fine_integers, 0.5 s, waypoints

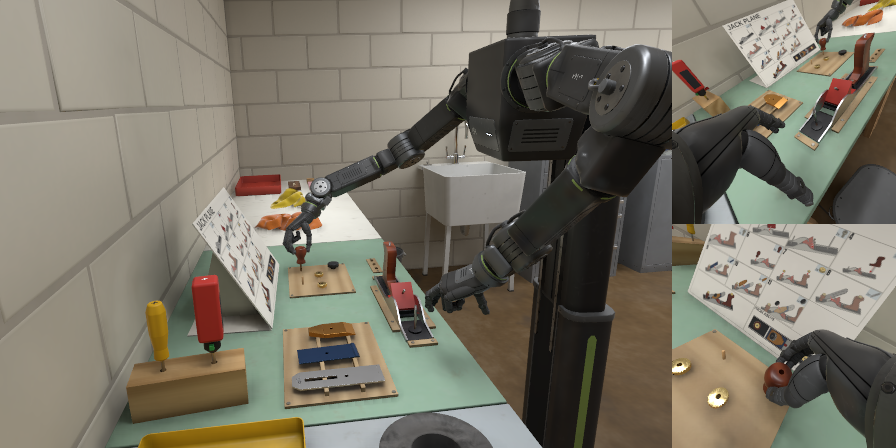R 579 -257 925, -12 35 -93, 95 32 0, 30, tips 13 17 105, 20 59 105, 5 60 105, -8 35 48, -18 34 44. L 221 232 967, -11 -36 -93, -96 28 0, 81, tips 12 11 103, 20 -88 105, 5 -89 105, -8 -34 55, -18 -32 50. Base. Camera 420 1017 1357, 4 -96 -27, -100 -3 -3
57889,-25670,92462,-16408,-22865,-3107,3009,1278,1698,10462,1996,5909,10549,491,6025,10522,-812,3457,4794,-1820,3434,4371,22077,23179,96654,16891,-22476,3248,8060,1228,1086,10310,1982,-8808,10467,540,-8940,10527,-822,-3361,5547,-1805,-3245,5016,0,0,0

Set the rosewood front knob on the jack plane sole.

53005,-17770,97169,-14899,-23682,-2880,1501,1430,3057,10160,1891,5161,10350,491,5422,10322,-909,3612,4651,-1794,3436,4373,22084,23173,96652,16891,-22477,3243,8060,1235,1011,10338,1991,-8916,10462,538,-8874,10522,-828,-3374,5512,-1789,-3245,5010,7,-3,2
